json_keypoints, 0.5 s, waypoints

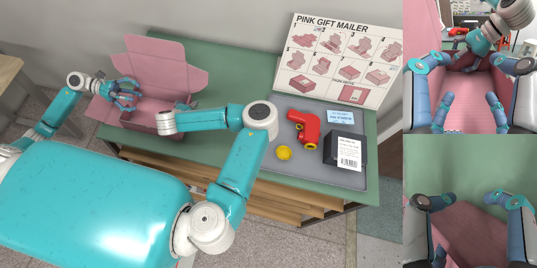R 468 -77 862, 69 -9 -72, -59 50 -63, 53, tips 0 -33 123, 32 0 123, 0 34 123, -32 0 123. L 422 114 946, 3 -99 -10, -70 -10 71, 70, tips 0 42 123, 42 0 123, 0 -42 123, -42 0 123. Base. Camera -16 -289 1723, 42 15 -90, 29 -96 -2
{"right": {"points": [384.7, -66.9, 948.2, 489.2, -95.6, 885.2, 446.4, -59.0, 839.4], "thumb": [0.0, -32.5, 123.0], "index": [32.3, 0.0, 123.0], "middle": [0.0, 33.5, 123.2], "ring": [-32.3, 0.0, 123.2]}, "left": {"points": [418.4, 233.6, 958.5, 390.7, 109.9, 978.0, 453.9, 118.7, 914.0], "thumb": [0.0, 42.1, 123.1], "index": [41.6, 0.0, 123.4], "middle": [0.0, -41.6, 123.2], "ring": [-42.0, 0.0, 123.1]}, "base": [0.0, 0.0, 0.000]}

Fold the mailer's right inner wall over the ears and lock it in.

{"right": {"points": [384.7, -62.2, 948.7, 483.6, -93.5, 882.2, 453.2, -64.9, 846.4], "thumb": [0.0, -32.2, 123.0], "index": [32.4, 0.0, 122.9], "middle": [0.0, 17.5, 119.2], "ring": [-33.0, 0.0, 123.7]}, "left": {"points": [420.2, 234.2, 956.1, 392.4, 110.5, 976.3, 456.0, 119.2, 911.7], "thumb": [0.0, 41.5, 123.4], "index": [41.5, 0.0, 123.5], "middle": [0.0, -42.2, 123.1], "ring": [-41.6, 0.0, 123.0]}, "base": [0.1, 0.0, 0.001]}
